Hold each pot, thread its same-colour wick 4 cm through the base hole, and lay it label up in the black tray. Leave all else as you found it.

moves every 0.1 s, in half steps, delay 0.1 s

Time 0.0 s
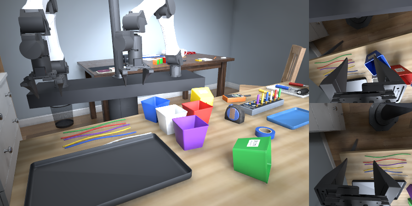C520 R404559436501600499595499530075 L480558471500600498596500529075

hold
R506506500500494498500 L510502492496500500500
R516514502502486494500 L524508480490500502497
R524522500504476490500 L542512468484500504500
R530528500504468488500 L562510456478498504492
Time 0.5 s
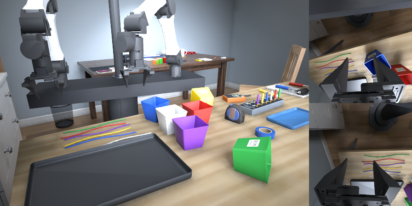C520 R406559435504600499594497535075 L482560469500600495596502529072

R538532498502458484500 L582502446468494506500
R548536498498450482489 L600494443462492506491
R554540498498444480500 L614482447458488508500
R556540500498442478479 L620472457458486508492
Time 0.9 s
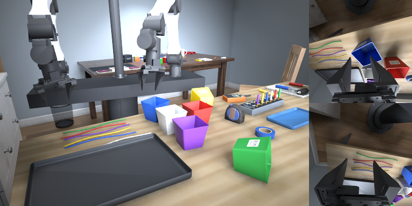C520 R414564434514599501579488561065 L499562459496597476594512532055

R556538500496440476500 L628474463454486502500
R558534502494440476489 L636488461450486492492
R560532504494442476500 L638504465450486482500
R562530508492440476489 L640516473450486476497
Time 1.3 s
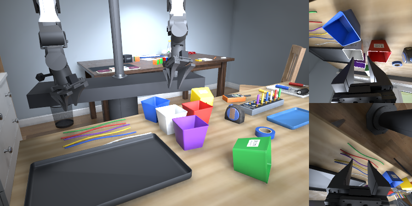C520 R425570434528596505547482587043 L525559451502585447591521536039

R562530512492440474500 L630518483456486472500
R564530512490440474489 L616518491462486470500
R566532514490442474500 L588522496474488476500
R568532518488444474500 L558534502488490484500
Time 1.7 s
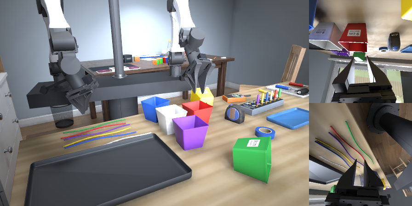C520 R437574435541590512506484599021 L548563447521565427591515540036

R562536520490448474500 L532538506
R556540520490454476500 L516528510
R544540520492464482500
R532536518496474486500 L506510506502498498500
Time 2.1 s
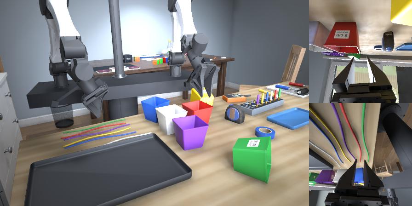C520 R449580437550584520471494596021 L553567447526561425590513542036

R520528512498482492500
hold
hold
hold
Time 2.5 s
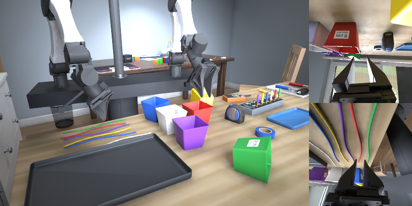C520 R452583438552582523463498593021 L553567448526562426590513542036

hold
R506514510502500500500 L502512488500498498500
R510522512 L500516474500496498500
R510532512 L502528466
R506538510 L500534458
R502538508 L502536458496498500500
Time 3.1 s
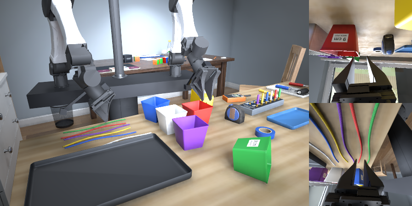C520 R454585439552582523463498593021 L553571445527563427589511544036

R500536508 L502534462
R498532506 L502526468
R498528506 L502520476
L502512482
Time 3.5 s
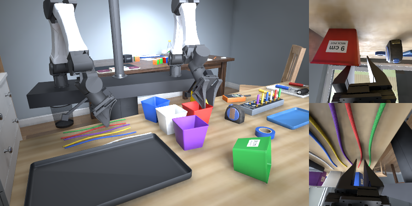C520 R454591439552582523463498593021 L554579439528563427589512544036

hold
hold
hold
R498520506502502502479 L500498490496498498464
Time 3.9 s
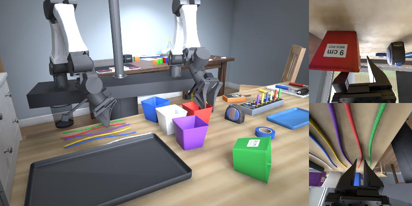C520 R454591439552582523463498593021 L554580439528563427589512544036

hold
L500498490
L500500492498500500500
hold
